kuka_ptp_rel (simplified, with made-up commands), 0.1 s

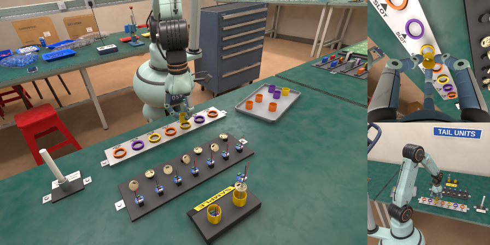R joints 23 16 123 8 32 29, 344 -157 70, 1 0 -100, 52 -86 0, 25, tips 0 -21 147, 18 10 147, -18 10 147. Torso joints 227. Base. Camera 853 -441 439, -72 40 -57, 54 84 -9

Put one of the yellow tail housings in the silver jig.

PTP_REL {A1 -0.17, A2 0.14, A3 0.14, A4 0.05, A5 -0.28, A6 0.48}
GRIP(10.1)
